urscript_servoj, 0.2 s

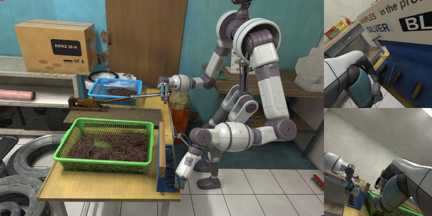R joints 18 13 -22 102 -76 59 106, 500 124 145, 1 86 -50, 17 49 85, 25, tips 21 35 153, 30 80 154, 6 81 154. L joints -6 37 20 105 7 -72 60, 449 690 4, 2 5 -100, -47 -88 -6, 0, tips 24 -48 133, 28 -65 135, 9 -55 86. Torso joints 535. Base. Camera 634 1310 816, -8 -85 -53, -100 5 8
servoj([0.3152, 0.2194, -0.3917, 1.7800, -1.3187, 1.0216, 1.8538]) # right
rq_move(201) # right
set_thumb([0.021, 0.035, 0.153]) # right
set_index([0.030, 0.080, 0.154]) # right
set_middle([0.006, 0.081, 0.154]) # right
servoj([-0.1044, 0.6539, 0.3577, 1.8269, 0.1225, -1.2520, 1.0432]) # left
rq_move(255) # left
set_thumb([0.024, -0.048, 0.133]) # left
set_index([0.028, -0.065, 0.135]) # left
set_middle([0.009, -0.055, 0.086]) # left
set_torso([0.535])
set_base([0.000, 0.000, 0.0000])

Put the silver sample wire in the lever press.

servoj([0.3161, 0.2195, -0.3915, 1.7805, -1.3187, 1.0215, 1.8544]) # right
servoj([-0.0752, 0.6047, 0.3820, 1.8429, 0.0691, -1.3107, 1.1328]) # left
rq_move(237) # left
set_thumb([0.024, -0.036, 0.134]) # left
set_index([0.026, -0.079, 0.135]) # left
set_middle([0.009, -0.055, 0.088]) # left
